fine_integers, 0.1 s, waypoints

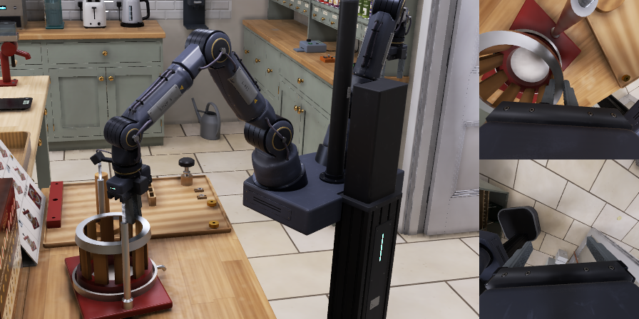R 182 -566 1166, 0 0 -100, 0 -100 0, 110. L 65 658 1018, 4 -11 -99, 28 -95 12, 16. Base. Camera -1118 1427 1704, 68 -64 -36, -68 -73 3
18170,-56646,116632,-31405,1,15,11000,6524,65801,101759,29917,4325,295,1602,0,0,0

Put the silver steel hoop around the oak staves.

18181,-56612,116655,-31404,0,12,11000,6534,65766,101697,29914,4322,289,3202,15,-2,0
